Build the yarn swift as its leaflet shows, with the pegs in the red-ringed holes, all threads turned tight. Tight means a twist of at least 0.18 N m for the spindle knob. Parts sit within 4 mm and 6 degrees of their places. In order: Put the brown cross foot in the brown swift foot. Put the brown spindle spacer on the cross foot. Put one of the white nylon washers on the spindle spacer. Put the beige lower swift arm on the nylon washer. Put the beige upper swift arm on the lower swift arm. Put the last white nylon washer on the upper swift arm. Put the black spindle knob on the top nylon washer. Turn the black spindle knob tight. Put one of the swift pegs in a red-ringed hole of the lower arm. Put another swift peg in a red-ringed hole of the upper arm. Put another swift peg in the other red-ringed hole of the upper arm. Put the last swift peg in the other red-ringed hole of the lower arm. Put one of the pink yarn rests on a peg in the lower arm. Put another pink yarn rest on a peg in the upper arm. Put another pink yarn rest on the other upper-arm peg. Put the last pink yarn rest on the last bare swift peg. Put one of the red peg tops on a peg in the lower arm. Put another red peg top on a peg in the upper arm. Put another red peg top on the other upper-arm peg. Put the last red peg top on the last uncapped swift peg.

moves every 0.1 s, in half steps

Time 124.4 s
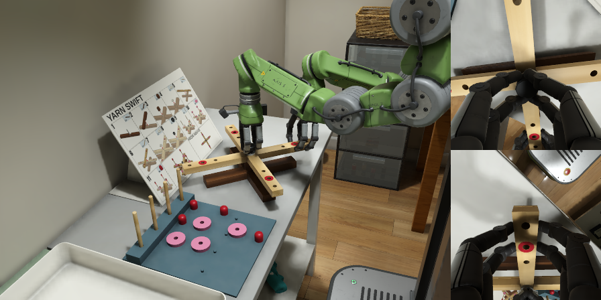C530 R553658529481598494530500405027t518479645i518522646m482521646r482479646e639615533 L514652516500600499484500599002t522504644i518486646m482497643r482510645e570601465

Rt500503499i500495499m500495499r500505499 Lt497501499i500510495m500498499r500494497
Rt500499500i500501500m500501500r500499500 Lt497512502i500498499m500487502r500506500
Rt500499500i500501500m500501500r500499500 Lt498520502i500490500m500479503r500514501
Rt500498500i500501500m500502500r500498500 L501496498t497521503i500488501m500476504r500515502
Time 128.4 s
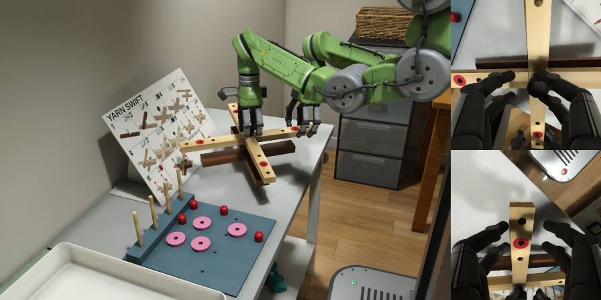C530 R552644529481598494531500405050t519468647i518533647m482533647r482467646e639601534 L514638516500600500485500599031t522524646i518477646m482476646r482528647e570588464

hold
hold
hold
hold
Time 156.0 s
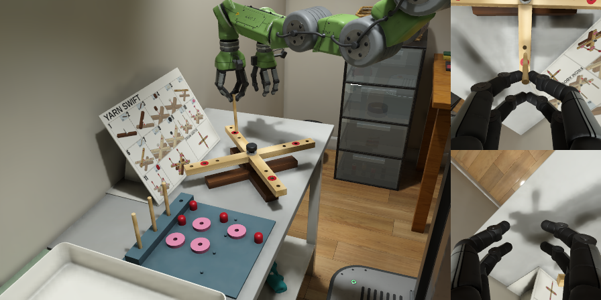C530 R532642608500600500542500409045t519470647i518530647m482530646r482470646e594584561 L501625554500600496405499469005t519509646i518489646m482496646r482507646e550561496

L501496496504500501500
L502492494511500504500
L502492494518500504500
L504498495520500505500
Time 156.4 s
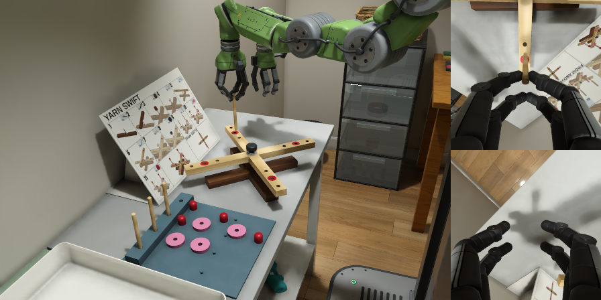C530 R532642608500600500542500409045t519470647i518530647m482530646r482470646e594584561 L501624554498600503405499469005t519509646i518489646m482496646r482507646e552565492

L504502495515500505500
hold
hold
hold
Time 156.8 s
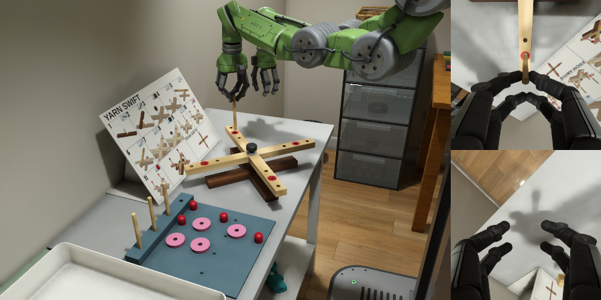C530 R532642608500600500542500409045t519470647i518530647m482530646r482470646e594584562 L501624554495599510405499469005t519509646i518489646m482496646r482507646e554569489

hold
L499506504
L499514510
L499516508
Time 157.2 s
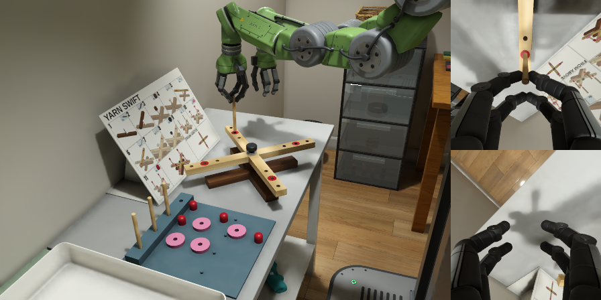C530 R532642608500600500542500409045t519470647i518530647m482530646r482470646e594584561 L501626556496599510405499469005t519509646i518489646m482496646r482507646e554568490

L499514502
L501514498
L501512496
hold
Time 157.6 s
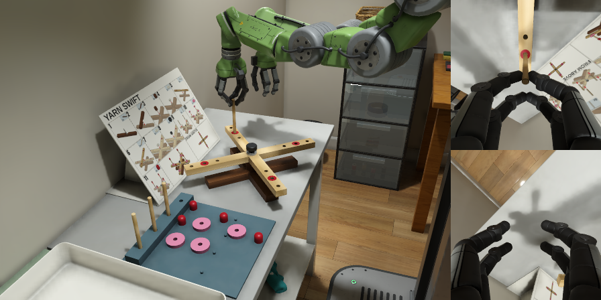C530 R532642608500600500542500409045t519470647i518530647m482530646r482470646e594584562 L501629556496599510405499469005t519509646i518489646m482496646r482507646e553569491

hold
hold
L503508499t500495498i500507497m500507497r500493497
L503516499t500501500i500501500m500501500r500499500
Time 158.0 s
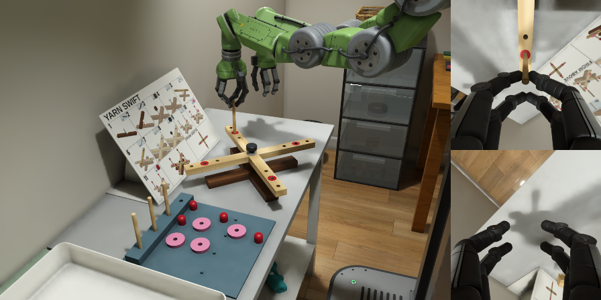C530 R532642608500600500542500409045t519470647i518530647m482530646r482470646e594584562 L501630556495599510405499469005t519509646i518489646m482496646r482507646e553569491

L501514496i500499500m500499500r500501500
L501506496t500502500i500498500m500498500r500502500
L501502496t500502500i500498500
L501496496t500503500i500497500m500498500r500503500
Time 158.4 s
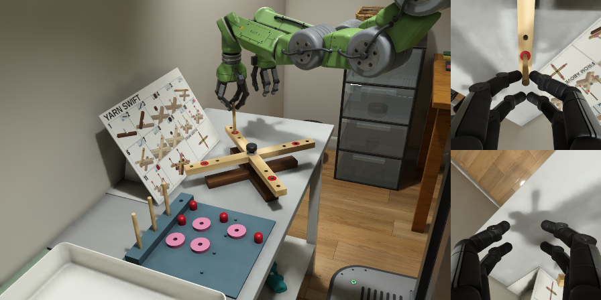C530 R532642608500600500542500409045t519470647i518530647m482530646r482470646e594584562 L501633556496599510405499469010t519512647i518486646m482493646r482509646e553570491

L501478496t500507500i500492500m500488500r500509500
L501462496i500494500r500509500
L495456483i500497500
L486462468501498498500
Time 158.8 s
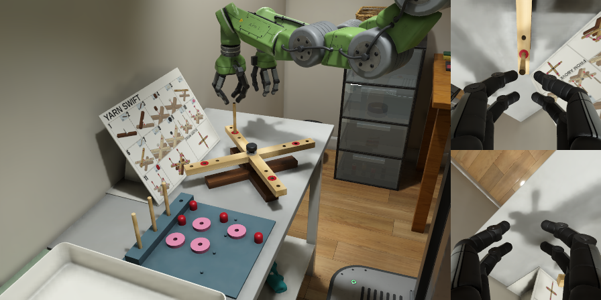C530 R532642608500600500542500409045t519470647i518530647m482530646r482470646e594584562 L500626555495599510405499469022t519518647i518480646m482483646r482517646e553568490

L477480450501492498500r500502500
L469494436499488497500m500499500
L465504426499484497500
L461506418499480497500
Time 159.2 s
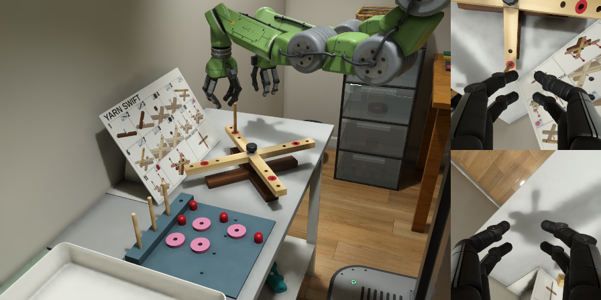C530 R532642608500600500542500409045t519470647i518530647m482530646r482470646e594584562 L492624541496599509409500459022t519519647i518481646m482481646r482519646e552569483

L458510409497478497500
L453510405497476497500
L450510400497474497500
L450512400497474497500
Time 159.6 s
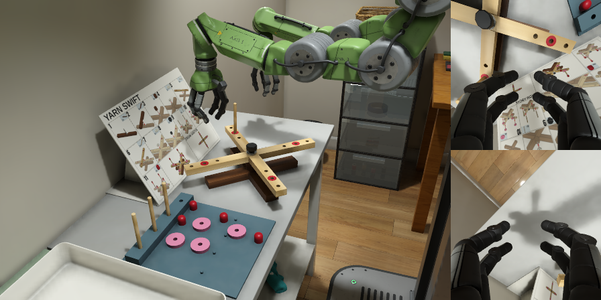C530 R532642608500600500542500409045t519470647i518530647m482530646r482470646e594584562 L483627524497600507416502446022t519519647i518481646m482481647r482519646e548571474

L452512401496476499500
L452512401496476499500
L450512400496474499500
L450512402496474499500
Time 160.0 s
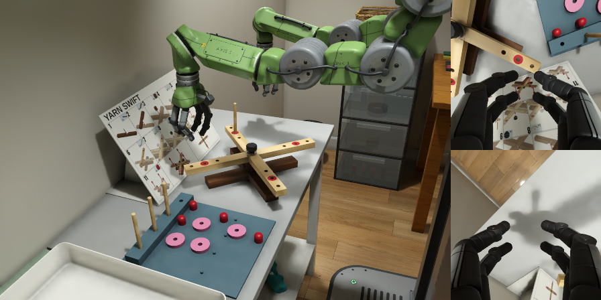C530 R532642608500600500542500409045t519470647i518530647m482530646r482470646e594584562 L471630500498600504429502429022t519519647i518481646m482481646r482519646e544572466

L452510402496476499500
L452510401496476499500
L452512401496474499500
L452512402496474499500
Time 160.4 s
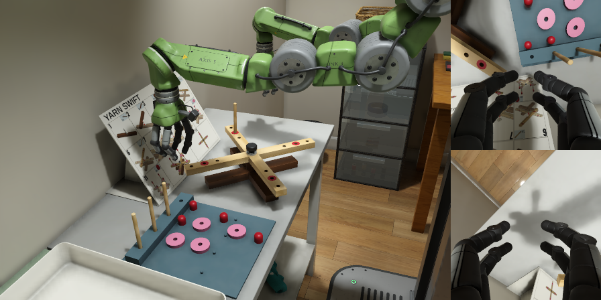C530 R532642608500600500542500409045t519470647i518530647m482530646r482470646e594584562 L462632482499600502442501419022t519519647i518481646m482481646r482519646e537570458

L457510411496478499500
L463506423496484499500
L473504444498490499500
L484502462
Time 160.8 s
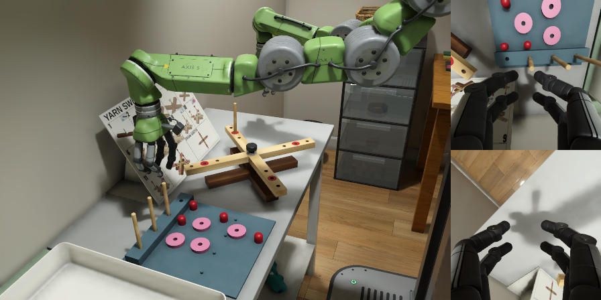C530 R532642608500600500542500409045t519470647i518530647m482530646r482470646e594584562 L453635465501600500453501412022t519519647i518481646m482481646r482519646e529567452

L495500483
L502498494499500502500
hold
L502498501
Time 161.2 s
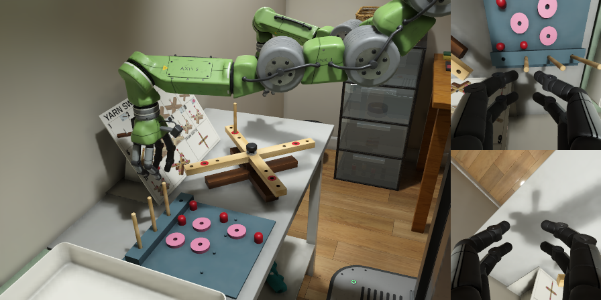C530 R532642608500600500542500409045t519470647i518530647m482530646r482470646e594584561 L452635463500600500453500412022t519519647i518481646m482481646r482519646e529567451

hold
hold
hold
hold
L506498500
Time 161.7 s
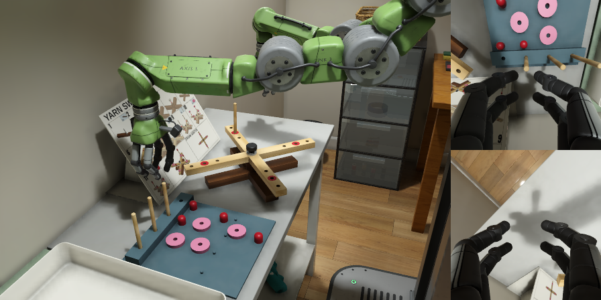C530 R532642608500600500542500409045t519470647i518530647m482530646r482470646e594584562 L452635463500600500453500412022t519519647i518481646m482481646r482519646e528566451

hold
L504498501
hold
hold
hold
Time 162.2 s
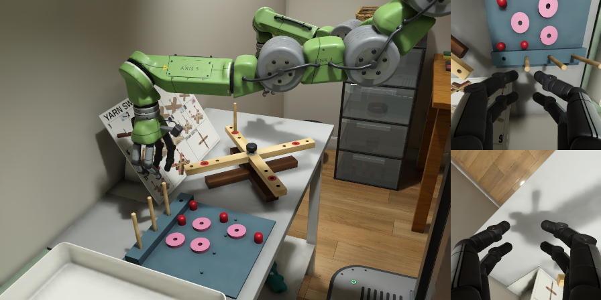C530 R532642608500600500542500409045t519470647i518530647m482530646r482470646e594584562 L452635464500600500453500412022t519519647i518481646m482481646r482519646e529567452

L503512497
L501528496
L501538496
L503540497
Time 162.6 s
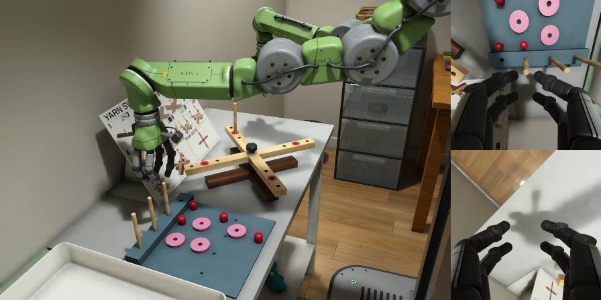C530 R532642608500600500542500409045t519470647i518530647m482530646r482470646e594584562 L452640463501600500453500412022t519519647i518481646m482481646r482519646e528568451

L503538499
L503530499
L504516499
hold
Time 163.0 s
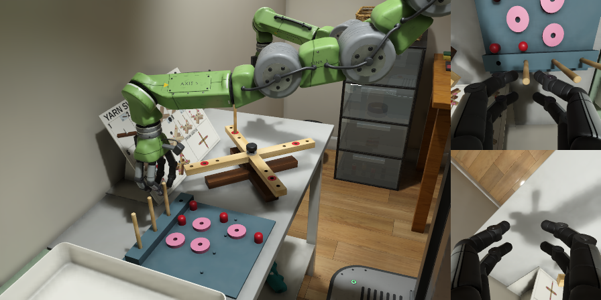C530 R532642608500600500542500409045t519470647i518530647m482530646r482470646e594584562 L452647463501600500453500412022t519519647i518481646m482481646r482519646e527570451

L503498499
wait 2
L502498501t500497500i500502500m500503500r500498500
L502500501t500495500i500504500m500505500r500496500
Lt500495500i500505500
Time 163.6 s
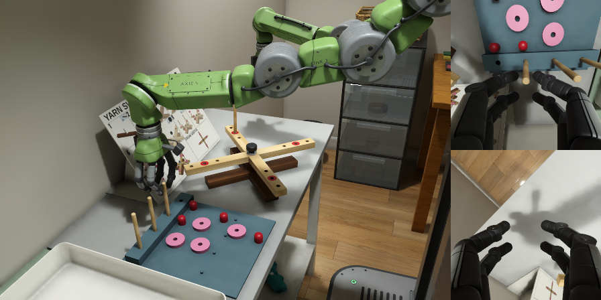C530 R532642608500600500542500409045t519470647i518530647m482530646r482470646e594584562 L452647463500600500453500412018t519516647i518482646m482483647r482518646e527570452

Lt500495500i500505500m500505500r500496500
Lt500495500i500505500m500505500r500496500
Lt500495500i500505500m500505500r500496500
Lt500495500i500505500m500505500r500496500
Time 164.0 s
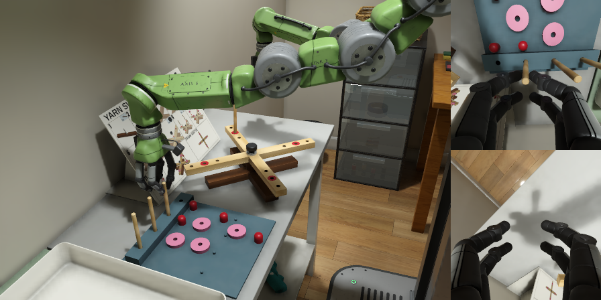C530 R532642608500600500542500409045t519470647i518530647m482530646r482470646e594584562 L452647463500600500453500412008t519511647i518487647m482488647r482514646e527570452

Lt500500499i500500499m500505500r500496500
Li500500499m500505500r500496500
L503496499m500505500r500496500
L503486499m500503500r500496500
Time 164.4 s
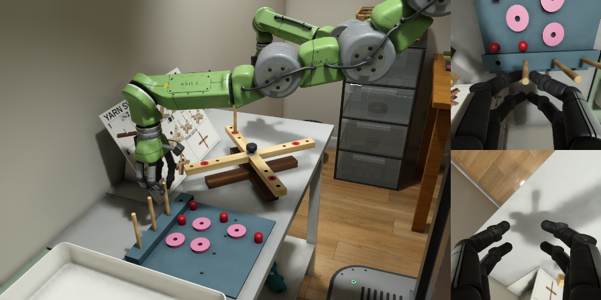C530 R532642608500600500542500409045t519470647i518530647m482530646r482470646e594584562 L452647463500600500453500412009t519511646i518487646m482494647r482509646e527570452

L504472499r500495500e502500501
L504458499t500497499i500505498m500506497r500495498
L504448499t500493497i500511496m500511494r500490495
L508448496t500490496i500515494m500516491r500486492
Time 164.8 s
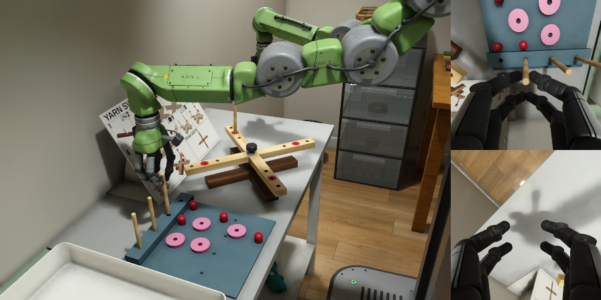C530 R532642608500600500542500409045t519470647i518530647m482530646r482470646e594585562 L452639463500600500453500412006t519511646i518488646m482495647r482507647e528569451

L515458495m500515492
L515472493
L515482493t500491496
L511492493
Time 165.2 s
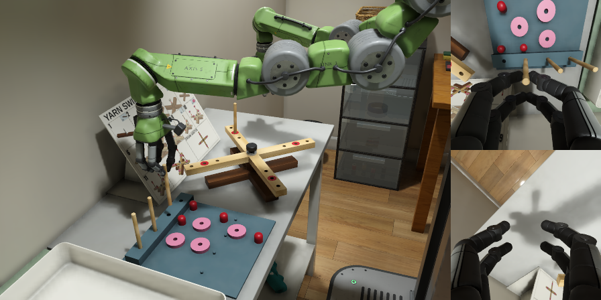C530 R532642608500600500542500409045t519470647i518530647m482530646r482470646e594584562 L454633462500600500453500412005t519510646i518489646m482496646r482507646e531569451

hold
hold
hold
hold
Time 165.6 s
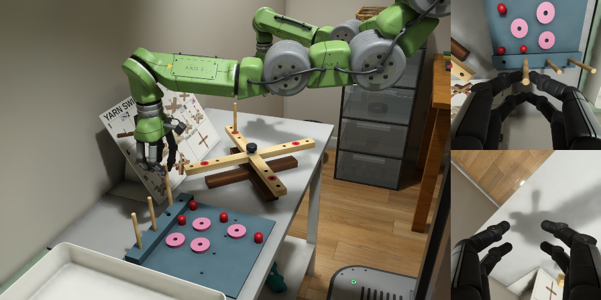C530 R532642608500600500542500409045t519470647i518530647m482530646r482470646e594584562 L455633462500600500453500412005t519510646i518489646m482496646r482507646e531569450

L518496510
L534494523
L555492536
L570488548
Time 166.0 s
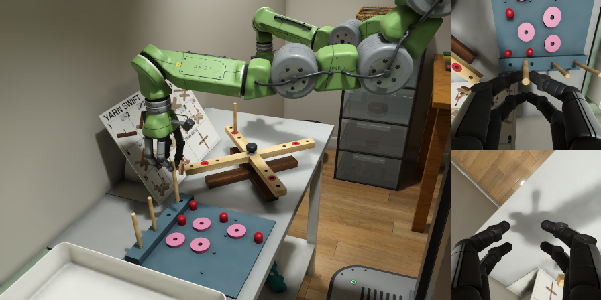C530 R532642608500600500542500409045t519470647i518530647m482530646r482470646e594584562 L459632465500600500453500412005t519510646i518489646m482496646r482507646e537571452

L580486556
L585486560
L587488560
L588488563
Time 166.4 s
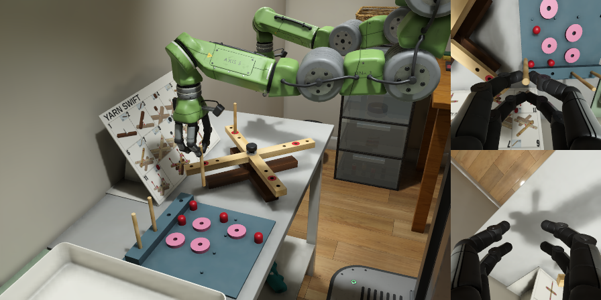C530 R532642608500600500542500409045t519470647i518530647m482530646r482470646e594584562 L478629479499600500453500412005t519510646i518489646m482496646r482507646e552575455

L586488562
L588486563e554506510
L587486560
L587488560
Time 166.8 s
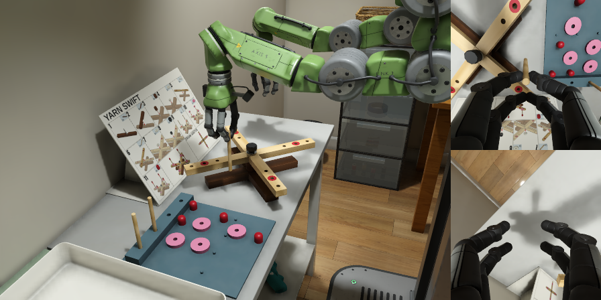C530 R532642608500600500542500409045t519470647i518530647m482530646r482470646e594585562 L494626490499600500453499412005t519510646i518489646m482496646r482507646e565576457

L587488560
Re497498501 L588488563500500500500e540506508
Re497496501 L588488563e535514510
L586490562e528508510
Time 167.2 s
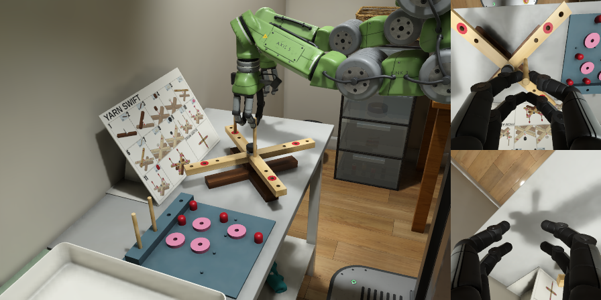C530 R532642608500600500542500409045t519470647i518530647m482530646r482470646e594584562 L515624505498600499453499412005t519510646i518489646m482496646r482507646e575577458

Re497496501 L587490560e526506511
Re497496501 L587494560e523506514
L588496563e521498514
L587498560e517494517
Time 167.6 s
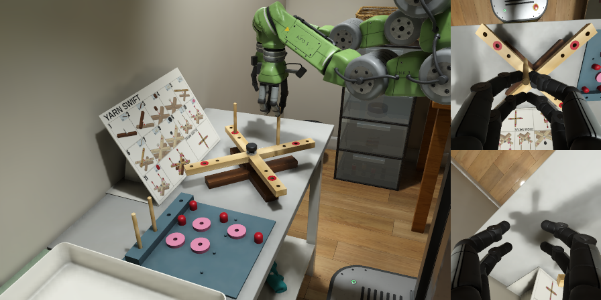C530 R532642608500600500542500409045t519470647i518530647m482530646r482470646e594583562 L530622517498600499453499412005t519510646i518489646m482496646r482507646e580578460

Re497504501 L579502553e516494516
L565506544e511498517
Re497500501 L544510530e506504513
L526514516
